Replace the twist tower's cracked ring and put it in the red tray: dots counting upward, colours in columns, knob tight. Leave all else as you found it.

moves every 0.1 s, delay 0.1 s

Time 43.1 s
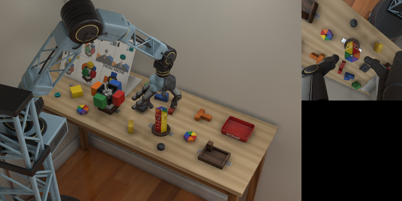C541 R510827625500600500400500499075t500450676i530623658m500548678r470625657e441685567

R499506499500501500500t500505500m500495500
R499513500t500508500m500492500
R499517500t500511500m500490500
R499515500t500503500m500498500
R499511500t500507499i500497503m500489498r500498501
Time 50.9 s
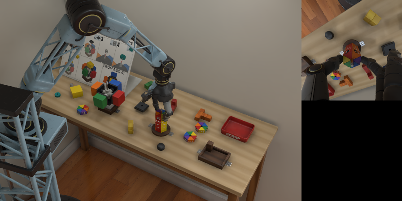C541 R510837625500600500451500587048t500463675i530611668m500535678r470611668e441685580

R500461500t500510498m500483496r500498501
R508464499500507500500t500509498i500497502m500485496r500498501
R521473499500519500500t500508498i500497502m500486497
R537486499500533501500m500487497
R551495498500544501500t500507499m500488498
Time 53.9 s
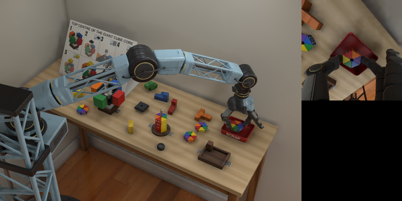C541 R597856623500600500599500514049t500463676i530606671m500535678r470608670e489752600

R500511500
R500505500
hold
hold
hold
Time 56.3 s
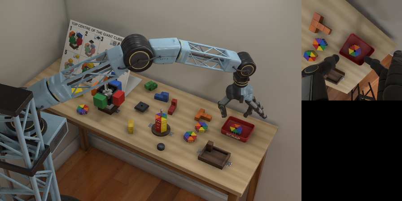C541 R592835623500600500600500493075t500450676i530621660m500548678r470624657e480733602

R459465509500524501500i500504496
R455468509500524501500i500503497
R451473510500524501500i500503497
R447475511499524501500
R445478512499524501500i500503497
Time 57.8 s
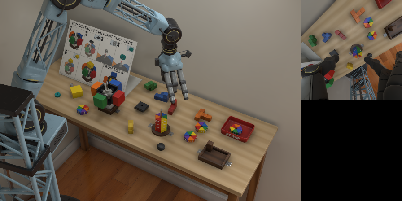C541 R512807639501600501531500405075t500450676i530624657m500548678r470624657e415677608

R441499513
R441500513
R440501512
R441504512
R441505512
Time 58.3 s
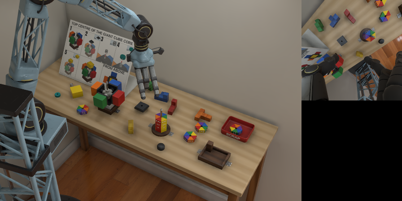C541 R482808644501600501530500405075t500450676i530624657m500548678r470624657e397669600

R442506512
R441507512
R441510512
R442512512
R443514512
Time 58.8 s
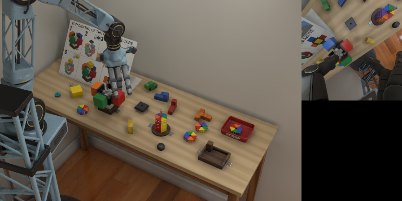C541 R452812650501600500530500405075t500450676i530624657m500548678r470624657e385666592

R443515511
R445519511
R447522511
R453526510
R459528509
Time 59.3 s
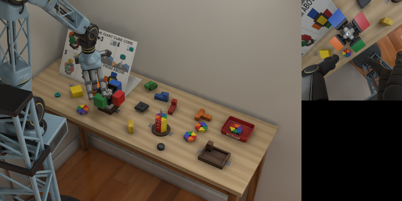C541 R425821655501600500530500405075t500450676i530624657m500548678r470624657e381665592

R469531506500500501500
R478533504
R489539502500500501500
R496545501
R500548501
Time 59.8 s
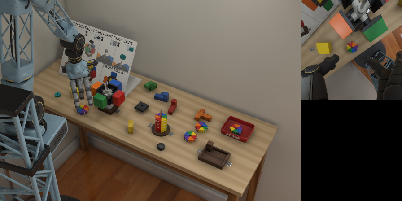C541 R412838657500600500530500405075t500450676i530624657m500548678r470624657e385670610

R500544500
R500530499
R500513499
hold
hold
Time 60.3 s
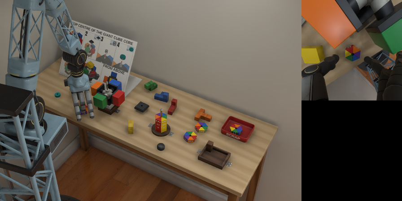C541 R412854658500600500530500405075t500450676i530624657m500548678r470624657e391676623

hold
hold
R502507500t500501500m500499500
R504515500t500504500m500496500
R504518500t500508500m500492500
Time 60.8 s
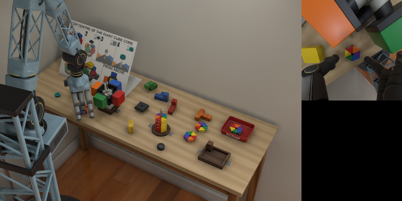C541 R413855658500600500530500405075t500450676i530624657m500548678r470624657e393677626

R502515500t500511500m500490500
R500510499t500507500m500494500
R500507500t500506499i500498502m500491498r500498501
Rt500501500i500501500m500499500r500500499
Rt500503500m500497500r500501499
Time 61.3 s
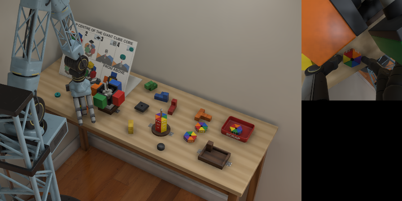C541 R413861658500600500530500405053t500460676i530624658m500536677r470623658e396681631

Rt500504500i500499500m500494500r500501499
Rt500512498i500496504m500482496r500497503
Rt500518495i500493506m500472491r500493506
R500492499t500516496i500492506m500478493r500492506e498495490
R500478499t500514497i500491507m500480495r500492506e490486477
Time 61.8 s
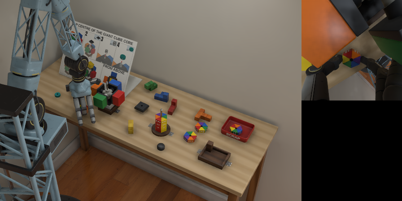C541 R413861658500600500530500405048t500462676i530620661m500534678r470621660e396681631

R500462500t500512498i500492506m500483496r500492506e479478462
R500451500t500511498i500492505m500485497r500492505e472475450
R501447500500498500500t500509498i500496503m500487497r500492505
R503448499500495500500t500508498i500497502m500488497r500492505
R508454497499487500500t500507499i500496502m500489498r500492505
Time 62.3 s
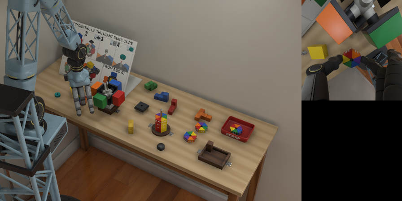C541 R414840657500600501532501405048t500462676i530608670m500535678r470608669e385669606

R515460495499475500500i500499500r500492504
R523466493499466500500i500499501r500492504
R527473491500463501500t500507499i500496502m500490498r500493504
R529478490500464500500i500496502
R531482489500465500500t500506499i500501499
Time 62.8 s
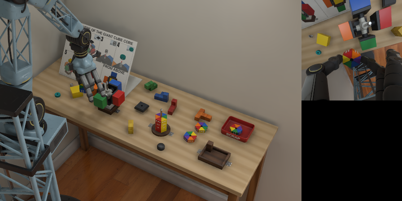C541 R423822654500600501572501431049t500462676i530603673m500535678r470597675e382665590

R532484488499465500500i500508495m500491498r500499500
R534487489499466500500
R535489488500466499500i500508495r500501499
R535491487500466499500r500502499
R536492487500466499500r500502499
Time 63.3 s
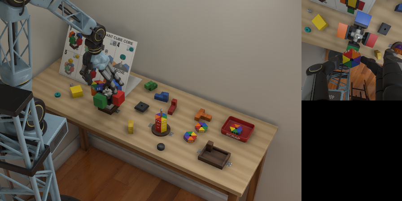C541 R440815648500600500599500484049t500462676i530605672m500535678r470595676e384665588

R537493488500466500500r500502499
R536495487500466500500
R536496487500466499500
R536497487500466499500
R537498487499466499500
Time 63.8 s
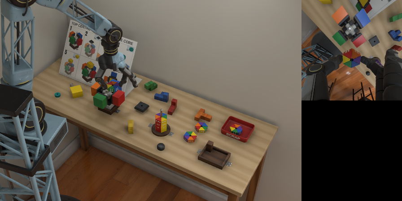C541 R458812642500600501591500542049t500462676i530607671m500535678r470597675e390666591

R538500487499466499500
R538501487500465499500
R538502486500464500500
R538502486500464499500
R539504487500464499500
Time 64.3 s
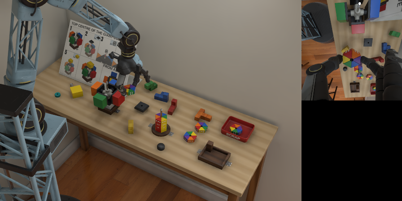C541 R477813636499600500550500586049t500462676i530607671m500535678r470597675e400669595

R539505486500463499500
R540507485500463499500
R540510486500462499500
R540513486500462499500
R539516486500463499500
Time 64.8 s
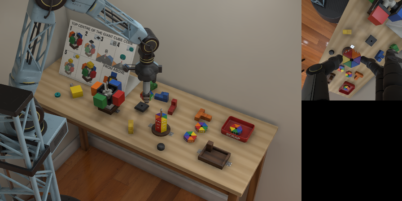C541 R497816629500600500488500599049t500462676i530607671m500535678r470597675e416674596

R533521488500470499500
R523523492500479499500
R511516496500489500500
R504506498
R500499500500500499500
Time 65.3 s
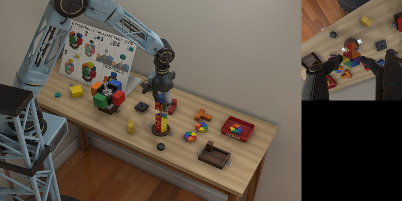C541 R509825625499600500451499587049t500462676i530607671m500535678r470597675e428679596

hold
R500500500
R500502499
R500505500500501500500
R500508500
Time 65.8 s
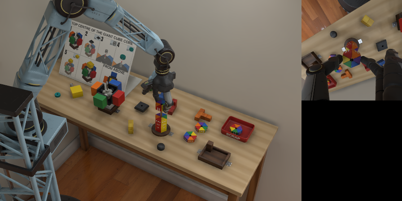C541 R509826625500600500451500587049t500462676i530607671m500535678r470597675e428680597

R500509500
R500511500
R500514500
R500518500
R499521500
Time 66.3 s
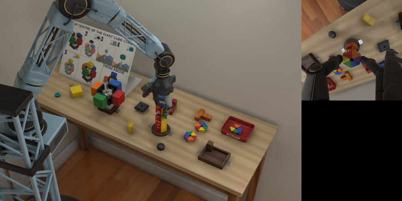C541 R510831625500600500452500588049t500462676i530607671m500535678r470597675e432682598

R499520500
R500516500
R500509500
hold
hold
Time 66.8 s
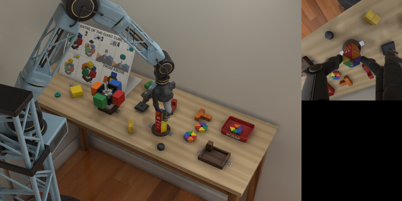C541 R509839625500600500452500588049t500462676i530607671m500535678r470597675e436685600

hold
hold
R500501500t500504499i500502499m500493498
Rt500501500i500501500m500498500
Rt500499500m500501500
hold
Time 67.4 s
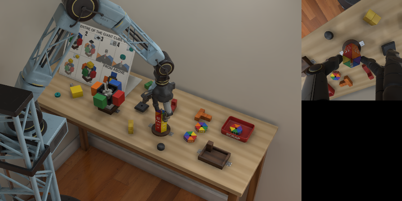C541 R509840625500600500452500588050t500462676i530608671m500536678r470597675e436685600

Rt500499500m500501500
Rt500499500
Rt500497500m500503500
Rt500493500i500506496m500507500r500509495
R500497500t500490500i500512491m500509500r500518490
R500486500t500491500i500509493m500509500r500520488
R504476500i500512490r500517489
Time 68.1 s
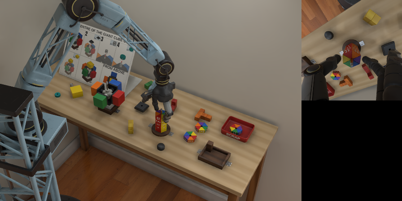C541 R509838625500600500452500588069t500453676i530613667m500545678r470613666e435684599

R515479500500497500500i500511491r500510492
R529491500500493500500r500506495
R543503501500489500500i500508493r500504497
R549508501500487500500
R551512501500486500500r500501499
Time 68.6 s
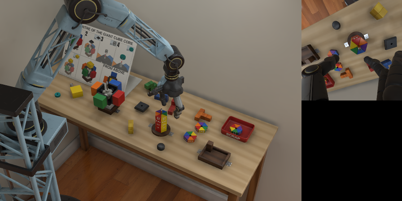C541 R525833625500600500441500580075t500450676i530623659m500548678r470624657e442688598

R551515502500486500500i500503497
R549518501500486499500r500502498
R548521501500487499500
R545526501500487499500
R540529501500487499500
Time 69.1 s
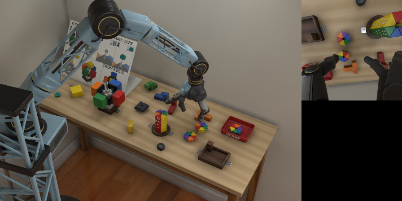C541 R549843626499600499423500564075t500450676i530622659m500548678r470623659e461705598

R529531501501489499500
R517527501501492499500
R507517500
hold
R499499501500500499500
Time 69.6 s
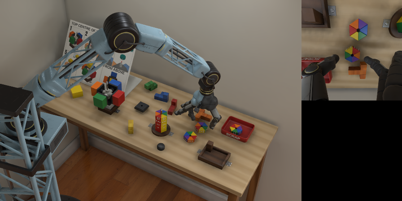C541 R558854627499600500416499554075t500450676i530622659m500548678r470623659e470715597

hold
Rt500501500i500502498m500499500r500502498
R500504500500499500500t500504500m500496500
R499511500t500507500m500493500
R499517500500499500500t500510500i500503497m500490500
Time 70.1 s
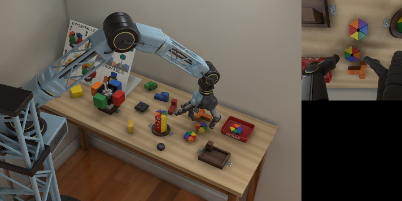C541 R558855627500600500416500554069t500453676i530621660m500545678r470622660e471716597

R499517500t500511500m500489500
R499512500500499499500t500506499i500502498m500491498r500502498
R499507500t500501500i500504497m500499500r500503497
R500503500t500502500m500498500
R500502500t500507499i500502498m500490499r500501499
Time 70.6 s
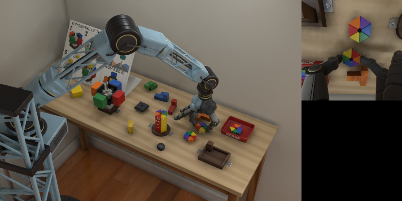C541 R557861627500600500415500553053t500460676i530623659m500536678r470621660e472718598

Rt500513497i500495504m500481495r500498502
Rt500515496i500493506m500477493r500494505
Rt500513497i500492506m500481495r500492506
R500497500t500511498i500492506m500484496r500492506
R500486500t500510498i500492506m500486497r500494504
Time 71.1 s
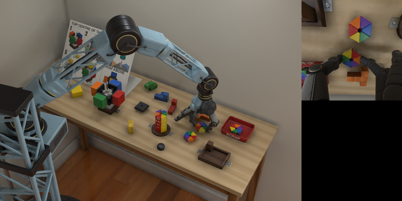C541 R557861627500600500415500553048t500462675i530615665m500534678r470613667e472718598

R500472500500499500500t500509498i500492505m500487497r500494504
R498458500500497500500i500492505r500495503
R494451500500494500500i500492505m500488497r500495503
R489448500500491500500t500508499i500492505r500495503
R482449499500488501500r500495502
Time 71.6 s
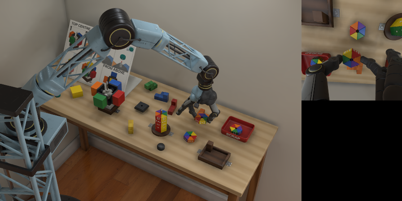C541 R555841627501600500411501546049t500462675i530603673m500534678r470605672e464707594

R475454499500487501500i500497502r500496502
R469459499500487501500i500499500m500489498r500497502
R461466499500488501500t500508499r500495502
R456473499500488500500t500507499r500497501
R451483498500488500500i500498501m500489498
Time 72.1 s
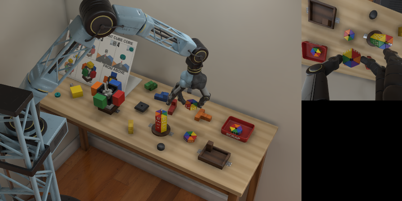C541 R539822626501600500403501526049t500462676i530599675m500535678r470597675e448691588

R447491499500487501500t500506499i500497501m500490498r500497501
R446499499500487501500m500491498
R449506499500488501500t500505499r500498501
R457513499499491501500i500501500m500492498r500501499
R468515499499493501500i500502499r500503499
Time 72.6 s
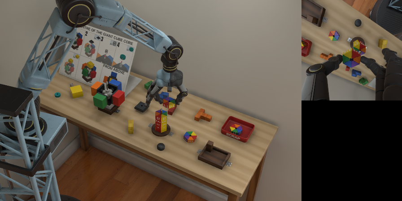C541 R514822625501600500400501505049t500462676i530597676m500535678r470596676e433680585

R483511500i500502499
Rm500491498r500502499
hold
Rt500506499i500499500r500499500
Ri500498501
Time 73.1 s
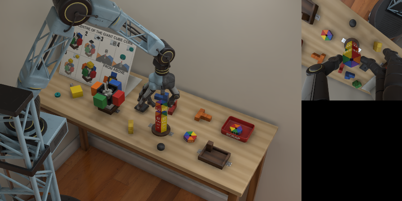C541 R509825625500600500400500502049t500462676i530598675m500535678r470598675e432680585

R500502500r500499501
R501506500r500499501
R501508500
R500509500
R499511500
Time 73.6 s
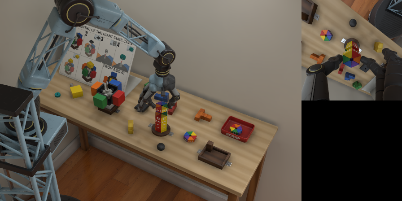C541 R510828625500600500400500502049t500462676i530596676m500535678r470597676e433681586

R499514500
R500515500
R500513500
R500508500
R500503500
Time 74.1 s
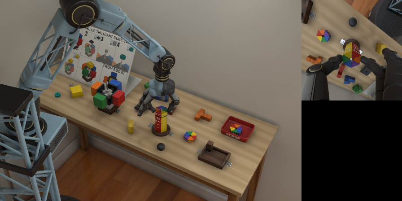C541 R510834625500600500400500502049t500462676i530596676m500535678r470596676e437683587

hold
hold
R500501500t500504499m500493499
Rt500501500m500498500
Rt500499500m500501500
hold
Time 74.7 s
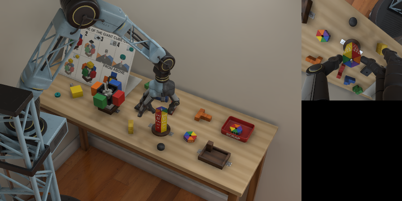C541 R510835625500600500400500502052t500461676i530596676m500537678r470597676e437683587

Rt500499500m500501500
Rt500499500m500501500
Rt500496500m500503500
Rt500499500i500508496m500501500r500508496
R500491500t500496500i500513493m500503500r500513493
R500478499t500494500i500517490m500506500r500516490
R500474490501499500500t500493500i500516489m500507500r500516489
R499482478t500495500i500514489r500515489
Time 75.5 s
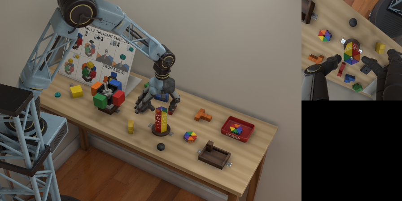C541 R509828624500600500400500501064t500455676i530613666m500543678r470613666e433681585

R500497464500498500500i500510492r500511492
R499509456i500507495r500506495
R499521455500497500500r500503498
R499530457
R500538465500497500500
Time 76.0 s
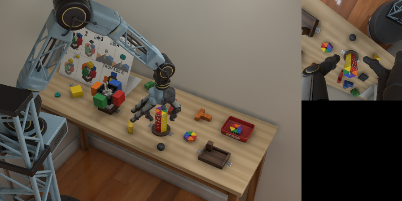C541 R509834604500600501400500497069t500453676i530624657m500545678r470623658e434681576

R500544473499498500500e530518479
R500544484499498500500r500501499e532521478
R500539491500498500500i500500499e529521481
R499525498e518514489
R499511499i500501499e508506495
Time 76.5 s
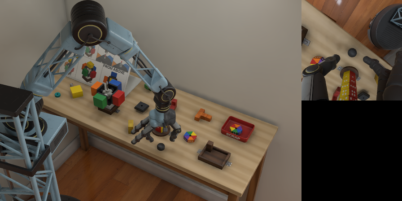C541 R509853596500600500400500494069t500452676i530623658m500545678r470625657e448690568

Re501501499
hold
hold
R500507500t500503500m500497500
R499515500t500506500m500494500
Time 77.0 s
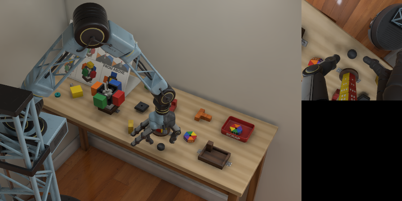C541 R509854596500600500400500494069t500453676i530625657m500545678r470625657e449690567

R499519500t500509500m500491500
R500516500t500511500m500489500
R500511500t500512500m500488500
R500507500t500512500m500488500
R500503500m500493500
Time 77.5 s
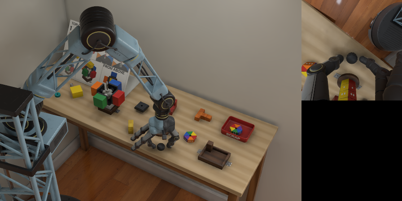C541 R509861596500600500400500494040t500466676i530625657m500530678r470625657e453694569

Rt500507498i500498502m500490497r500498502
Rt500515495i500493506m500478492r500493506
Rt500522492i500493506m500468487r500493506
Ri500492506r500492506
Ri500492506m500471488r500492506
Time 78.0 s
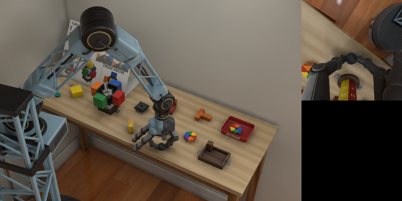C541 R509862596500600500400500494029t500471675i530618663m500524677r470618663e454694569

Ri500492506r500492506
Ri500492505r500492505
Ri500492505r500492505
Ri500492505r500492505
Ri500492505r500492505
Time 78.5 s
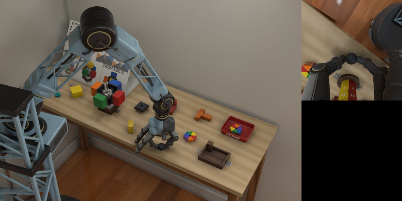C541 R509862596500600500400500494029t500472675i530606671m500524677r470606671e454694569

Ri500492505r500492504
R500498500
R500488500
R500475501i500499500r500496501
R500460503500497500500
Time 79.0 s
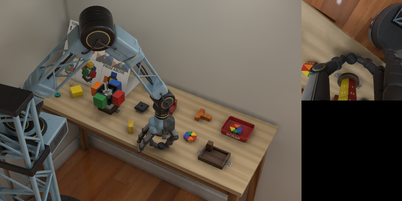C541 R509857596500600500400500494029t500472675i530598676m500524677r470597675e450692568

R500452507500493500500
R500449513500490500500i500498500m500472489
R500451520500489501500e474483492
R501456529500488501500i500497501e481488495
R502462535500488500500e487492501
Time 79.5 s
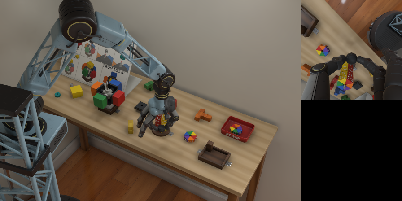C541 R509833603500600500402500478029t500472675i530595676m500524677r470594676e437682565

R502471543500488500500t500518494m500472489
R501480547500489500500
R501494541500490501500
R501504531501492501500
R501506517m500473489
